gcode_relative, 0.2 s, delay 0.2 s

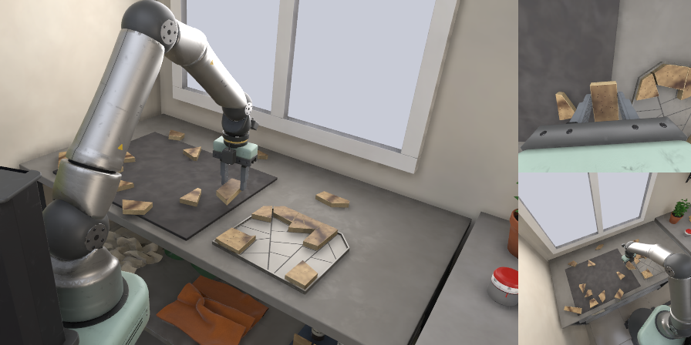R 516 -164 73, 0 0 -100, -21 -98 0, 46. Base. Camera -553 -440 685, 87 17 -46, 22 -97 6

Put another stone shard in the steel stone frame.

G91 G1 X-13.1 Y-17.8 Z0.9 A0.0 B-0.1 C12.6 S36.5
